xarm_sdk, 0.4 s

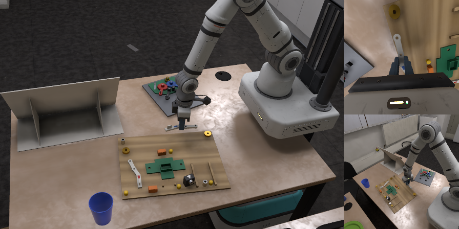R 481 36 70, 0 0 -100, 30 96 0, 13. Base. Camera 895 994 1076, -27 -69 -67, -95 30 6
arm.set_servo_cartesian([481.5, 36.2, 70.1, 179.7, 0.2, 162.8])
arm.set_gripper_position(98)
base.move(0.0, 0.0, 0.0)

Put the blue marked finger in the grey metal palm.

arm.set_servo_cartesian([439.4, -63.2, 78.0, 180.1, 0.1, 203.2])
arm.set_gripper_position(0)
base.move(0.1, 0.0, 0.0)
